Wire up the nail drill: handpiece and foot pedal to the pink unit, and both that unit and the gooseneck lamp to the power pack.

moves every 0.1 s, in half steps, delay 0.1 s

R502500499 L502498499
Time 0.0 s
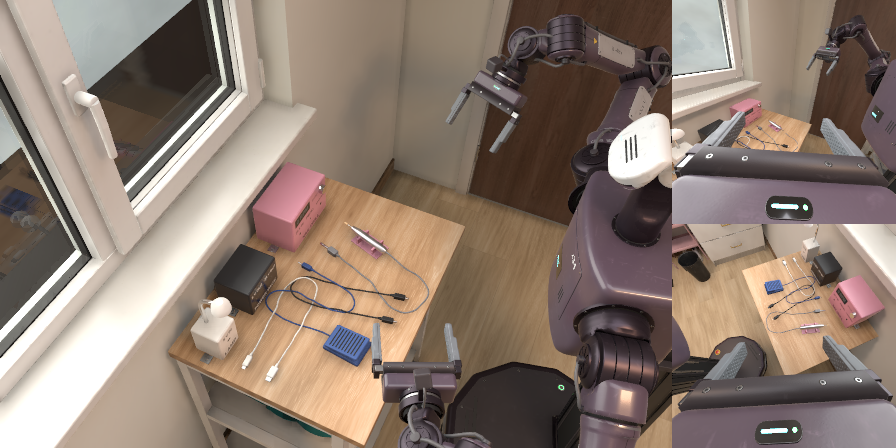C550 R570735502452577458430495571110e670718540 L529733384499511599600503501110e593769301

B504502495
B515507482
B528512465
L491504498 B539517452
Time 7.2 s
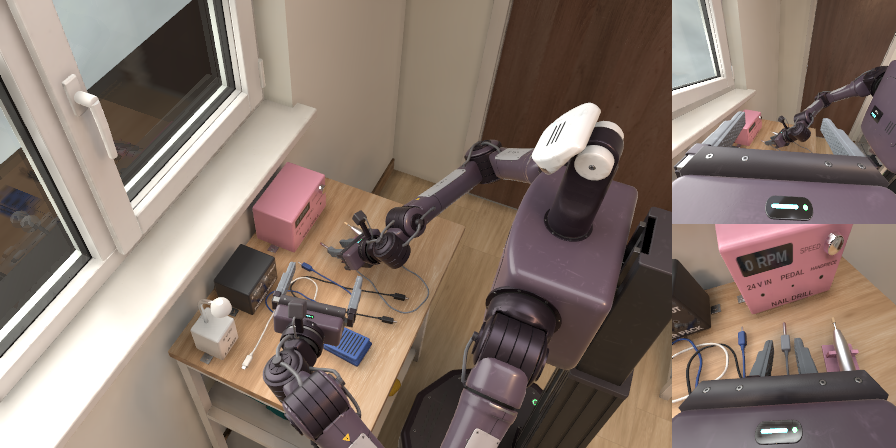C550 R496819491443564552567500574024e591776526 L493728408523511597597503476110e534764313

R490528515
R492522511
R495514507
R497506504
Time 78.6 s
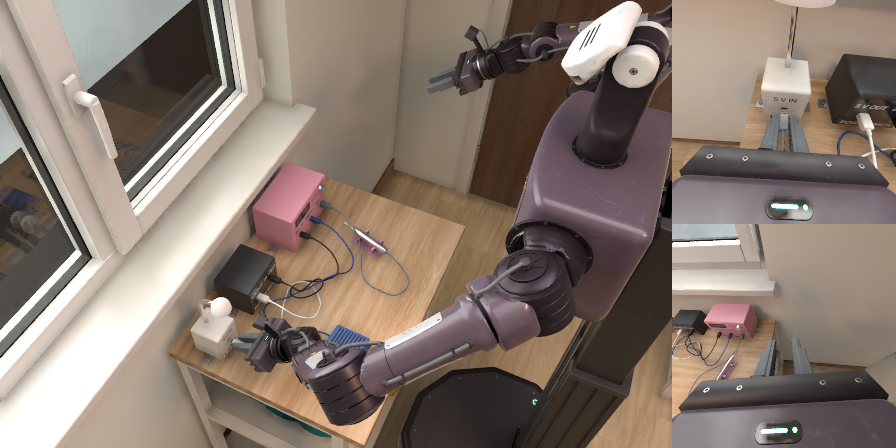C550 R554745560421557524528500596022e674675519 L442815422426557536544500590013e502715348

L492500502
L492498502
L490498503
L487498505
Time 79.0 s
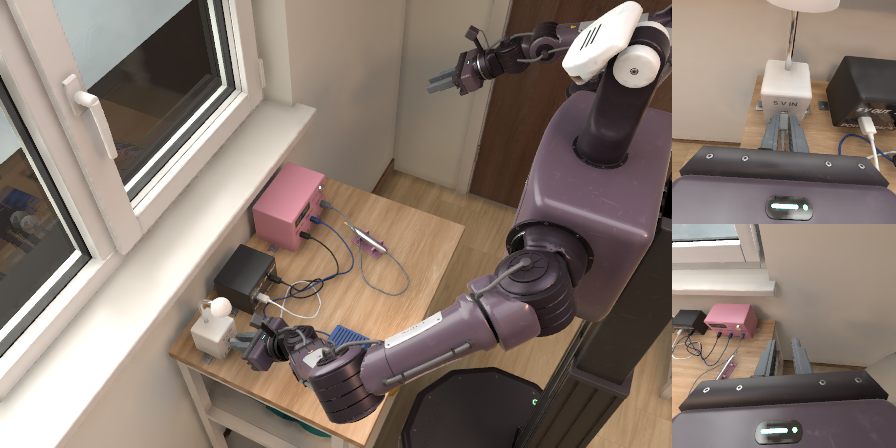C550 R554745560421557524528500596022e674675519 L440815422426557536544500590013e502715349

L485498506501500502500
L483498507
L482498508
L480498509
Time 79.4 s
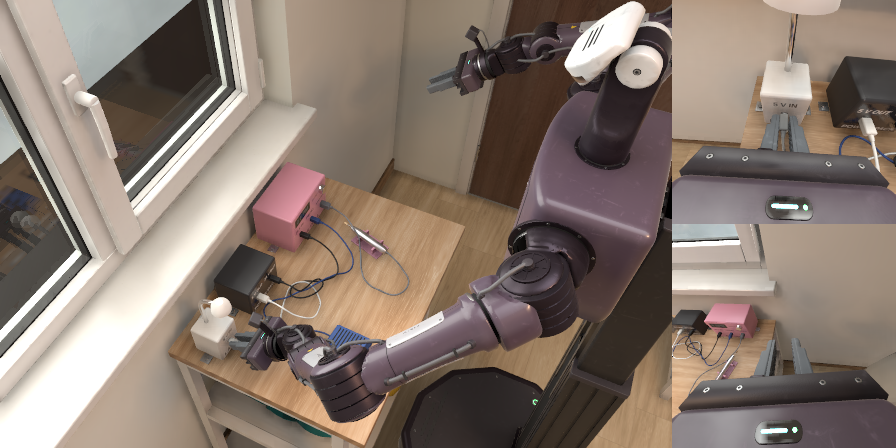C550 R554745560421557523528500596022e674675520 L440815423427557536544500590013e502715349

L487498505
L492498502
L496498500
L501498497
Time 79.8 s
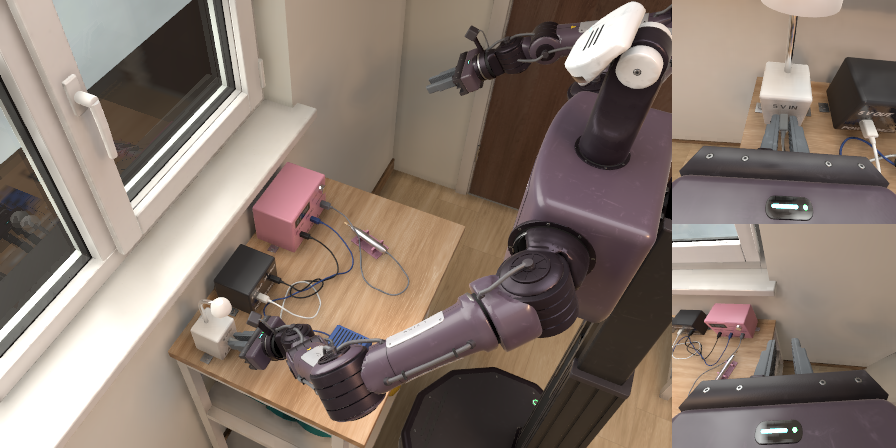C550 R554745560421557523528500596022e674675520 L439816423427557536544500590013e502716350

L503498498
L503498498
hold
hold
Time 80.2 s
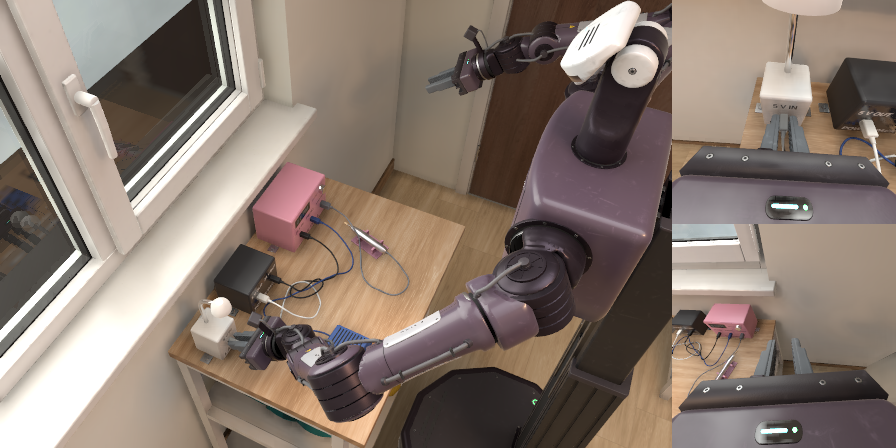C550 R554745560421557524529500596022e674675519 L439816423426557536544500590013e502716349

hold
hold
L503498498500500500510
hold
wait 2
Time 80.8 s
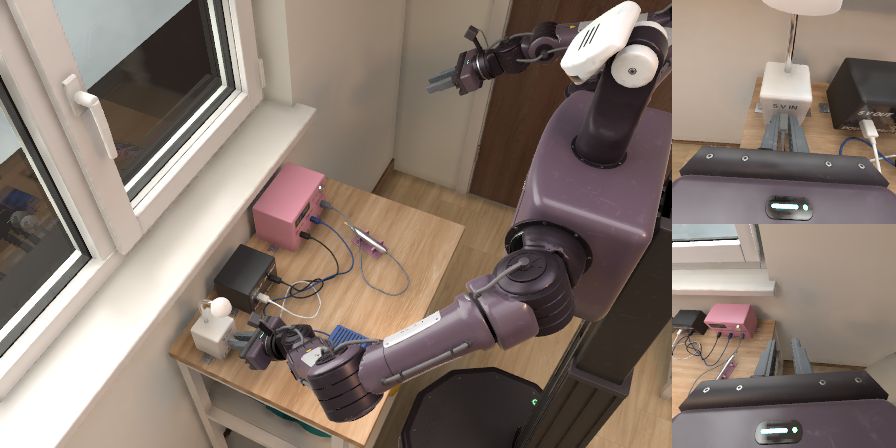C550 R554745560421557524528500596022e674675519 L439816423426557536544500590013e502716349

hold
L501498497
hold
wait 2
L501496497
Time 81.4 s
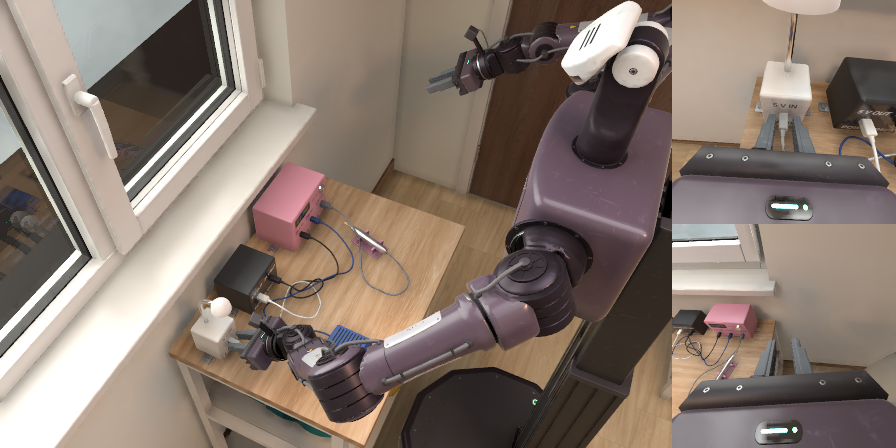C550 R554745560421557524528500596022e674675519 L440816423426557536544500590023e502716349

L504492495
L511486494
L518474490
L526462485500500500540
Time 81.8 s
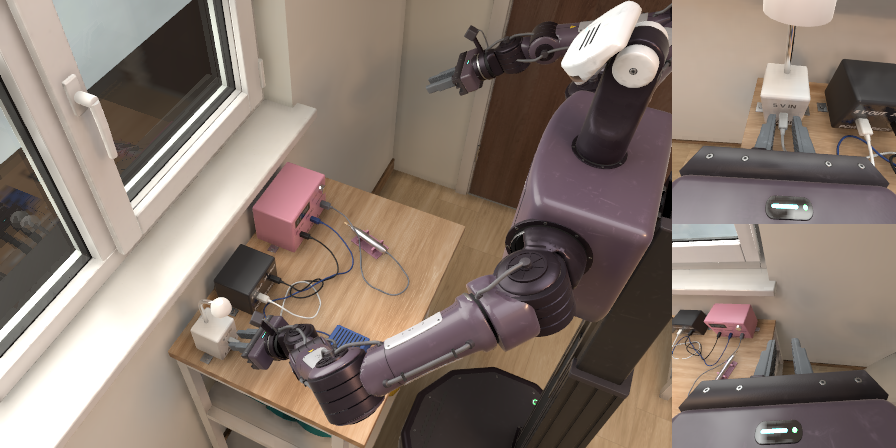C550 R554745560421557523528500596022e674675519 L441813422426557536544500590023e502714347

L535452481500500500540e512478452
L540444478501500502540e519478444
L545444478501500502540
L543448479500500500530
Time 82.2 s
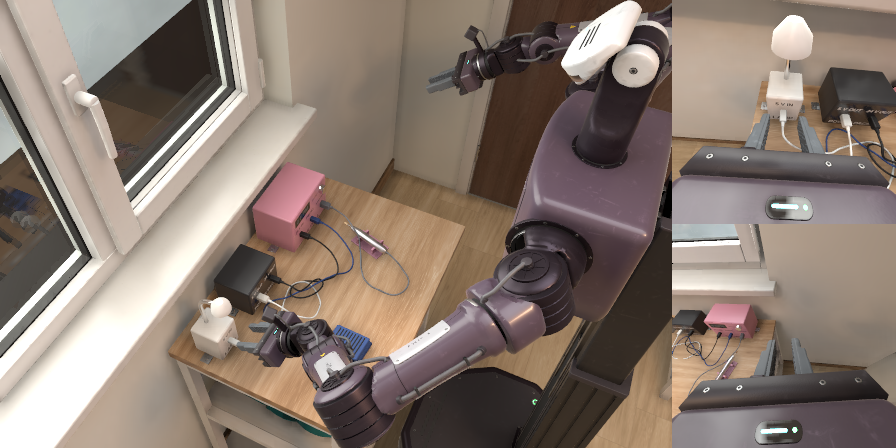C550 R554745560421557523528500596022e674675519 L449802418426557536544500590047e505709337

L533460482
L521474488
L511490494
hold
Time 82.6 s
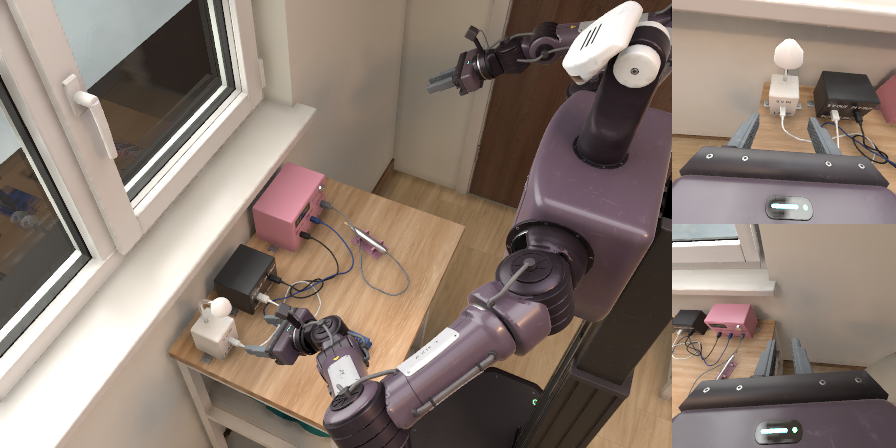C550 R554745560421557523528500596022e674675519 L455795415426557536544500590070e508704329

L502500499
hold
hold
hold
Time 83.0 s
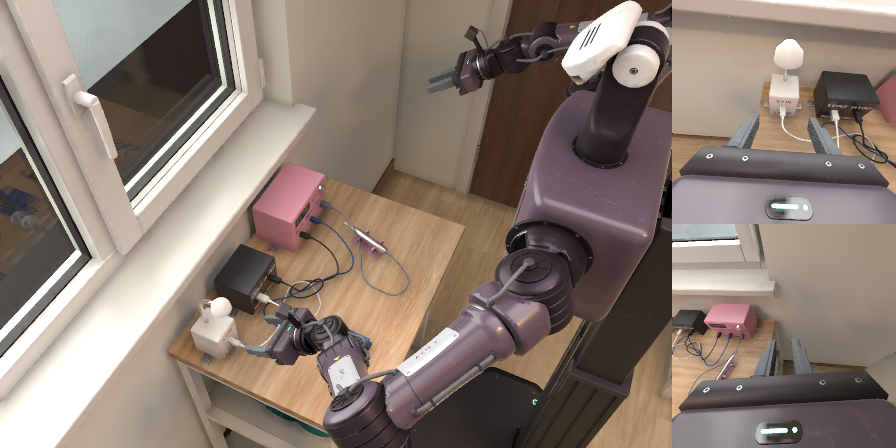C550 R554745560421557524528500596022e674675519 L455795415426557536544500590070e508704329

hold
hold
hold
hold
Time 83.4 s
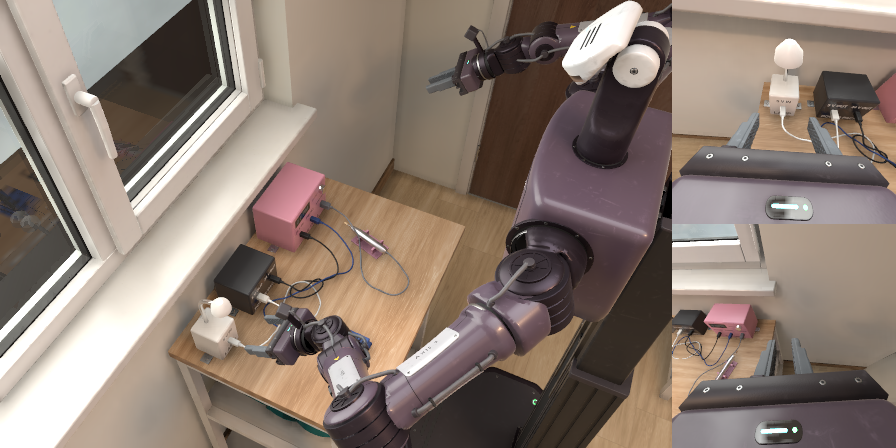C550 R554745560421557524528500596022e674675519 L455795415426557536544500590070e508704329

done
